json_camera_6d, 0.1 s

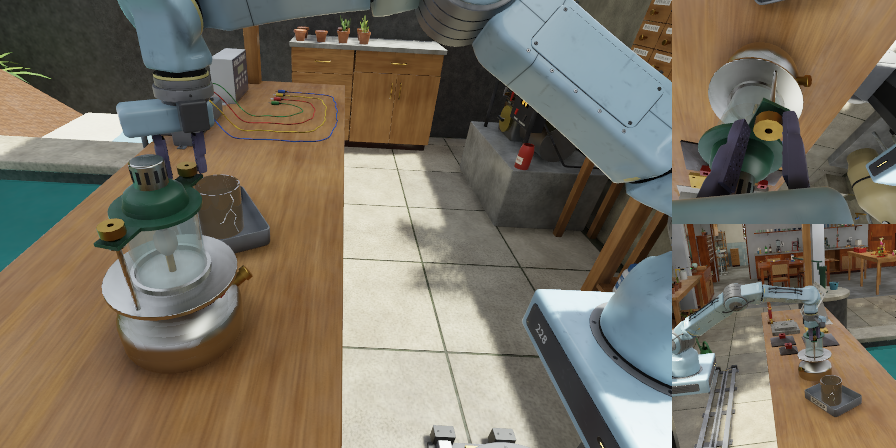R -191 -83 521, -5 84 55, 86 -25 45, 33. Base. Camera 460, 5 -83 -55
{"arm": {"position": [-0.191, -0.083, 0.521], "rotation": [-0.509, -0.491, 0.707, 0.860, -0.245, 0.448], "gripper": 0.033}, "base": [0.000, 0.000, 0.000]}

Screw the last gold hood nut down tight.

{"arm": {"position": [-0.191, -0.083, 0.521], "rotation": [-0.509, -0.491, 0.707, 0.860, -0.245, 0.448], "gripper": 0.017}, "base": [0.000, 0.000, 0.000]}
